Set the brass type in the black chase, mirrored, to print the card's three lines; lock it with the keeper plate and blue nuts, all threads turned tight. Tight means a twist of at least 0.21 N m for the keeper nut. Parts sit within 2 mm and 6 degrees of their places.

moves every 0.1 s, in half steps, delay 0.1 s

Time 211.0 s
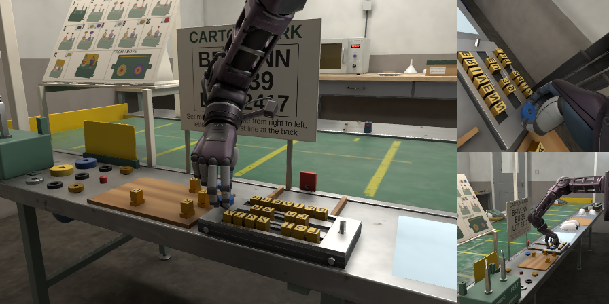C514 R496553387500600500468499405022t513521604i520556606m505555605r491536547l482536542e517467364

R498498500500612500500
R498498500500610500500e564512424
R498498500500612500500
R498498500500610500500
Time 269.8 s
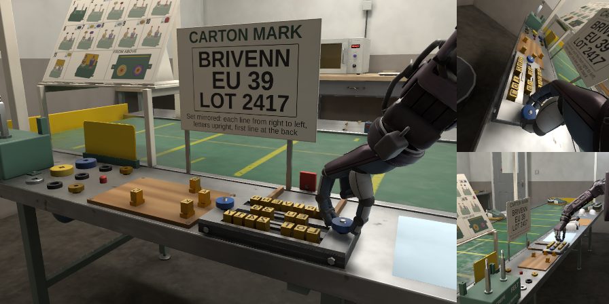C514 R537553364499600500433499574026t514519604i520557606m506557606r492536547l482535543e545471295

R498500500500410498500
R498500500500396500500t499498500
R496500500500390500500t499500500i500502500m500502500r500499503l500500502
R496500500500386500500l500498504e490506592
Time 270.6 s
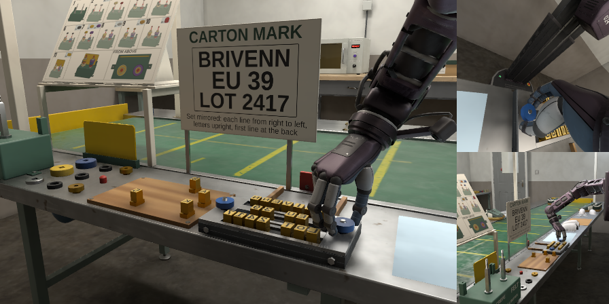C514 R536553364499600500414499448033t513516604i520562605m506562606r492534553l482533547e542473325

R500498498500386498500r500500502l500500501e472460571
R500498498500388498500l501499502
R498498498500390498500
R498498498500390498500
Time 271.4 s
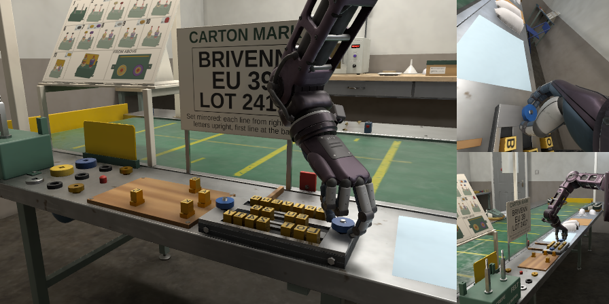C514 R537553364500600499554500416033t513516604i520562605m506562606r492533555l482533550e534459343

R498500498502390498500e523502457
R498500500502390500500e530510439
R498498502500388500500e534514421
R498500502500388500500e537520399
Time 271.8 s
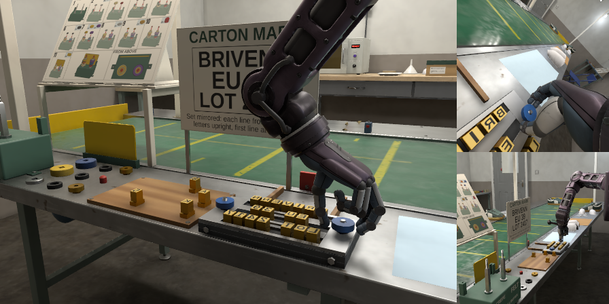C514 R537553364500600499599500488033t513516604i520562605m506562606r492534555l482533550e540460331

R498500500502390500500e533530377
R498500500502390500500
R500498500502390500500
R500498500502388500500
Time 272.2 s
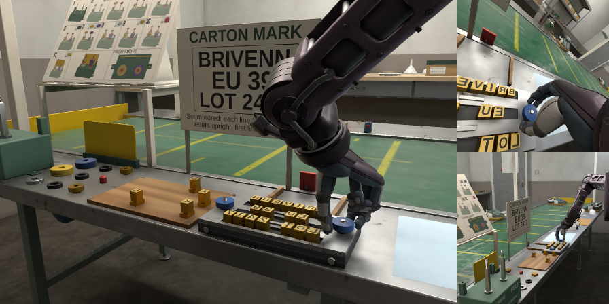C514 R536553364500600499584501554033t513516604i520562605m506562606r492533555l482533550e545463314

R500498498502394500500
R502500498502400500500
R502500500502410500500
R502498502502426500500
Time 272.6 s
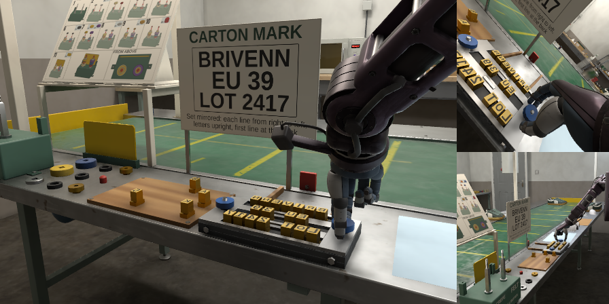C514 R536553363500600499526501597033t513516604i520562605m506562606r492533555l482533550e545465294

R502496502502446500500
R502498502502472500500
hold
hold
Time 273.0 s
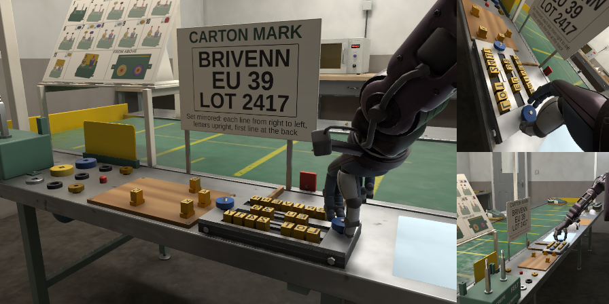C514 R536553364500600500494500600033t513516604i520562605m506562606r492533555l482533550e544464292

hold
Rt500505500i500495500m500494500
hold
Rt500505500i500495500m500494500
Rt500499500i500494500m500494500
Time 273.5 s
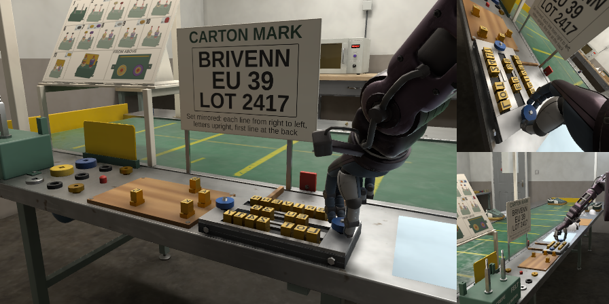C514 R536553364500600500494500600026t513519605i520557605m506557606r492533555l482533550e544464292

Ri500494500m500499500
Rt500503500i499499500m500498499
Rt501509498i499499499m500497498r500500499
Rt501512498i499498499m500496498r500500497l500500498
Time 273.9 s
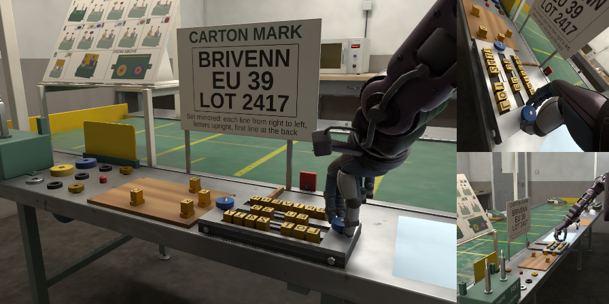C514 R536553364500600500494500600025t513519605i520556606m506556606r492533555l482533550e544464292

R498500500500510500500t501510498i499496499
R496500502500534500500i499495498m499494498l501500498
R496500500498562500500t501510498r500500498l501500498
R500498500500588498500t503511498r500500498
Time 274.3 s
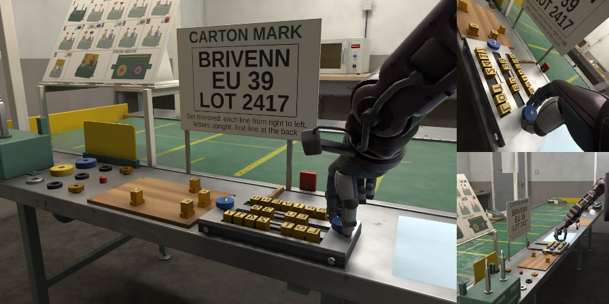C514 R536553364499600499516501599023t511520604i520555605m505556605r492533552l483533547e544470288

R500498500500606498500t503513497i499494499m500493498r500500498l500500498
R500498502502612498500r500500498l500500498
R498498502502608498500t502512497r500500498
R498498502502586498500r500500498l500501498
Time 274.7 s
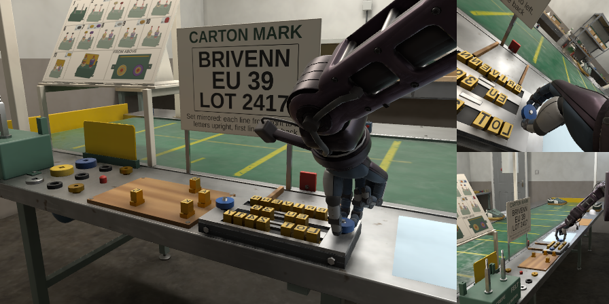C514 R537553364500600500579500562023t512521604i520556605m505556605r492533550l483533545e544476295

R498498502500562500500e503508554
R496500502500552502500e502488564
R496500502498550500500r499501499l500501499e504456586
R496500502498562500500e495426622
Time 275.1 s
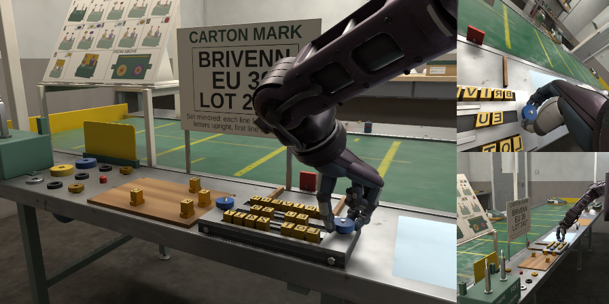C514 R536553364499600501596500529023t512521604i520556606m505556606r492533549l482534544e544477304

R498500500498586500500
R500498500498608498500
R500498500498616498500i499493498m500492497r500501499l500501499e463462607
R500498500498618500500e468476577
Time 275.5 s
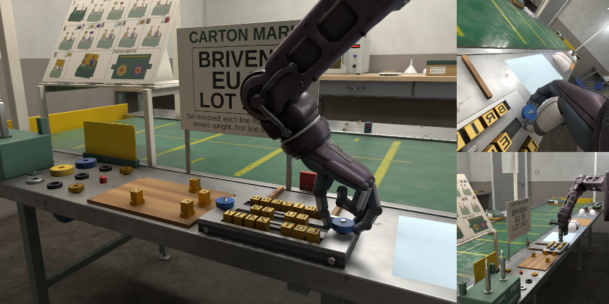C514 R537553364501600500591500459023t512521604i520556606m505556606r491534548l482535543e540463333

R498498500498618500500e477496551
R498498500500616500500e483504536
R498498500500614500500e489506522
R498498502500616500500
